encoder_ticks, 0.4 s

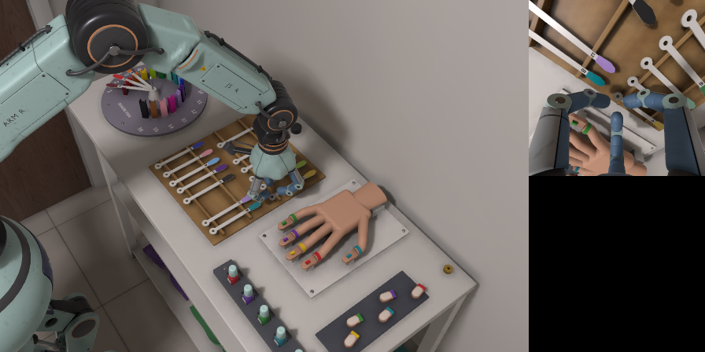R joints 14 45 86 3 41 -28, 537 -140 839, 0 0 -100, 98 20 0, 21, tips 0 -19 133, 16 9 132, -16 9 132. Torso joints 281. Base. Camera 78 -766 1829, 37 52 -77, 82 -57 0
2208,2563,3027,2081,2518,1731,21,0,-19,133,16,9,132,-16,9,132,281,0,0,2048

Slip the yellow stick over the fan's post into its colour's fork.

2206,2567,3028,2078,2511,1731,22,0,-19,133,16,9,132,-16,9,132,281,0,0,2048
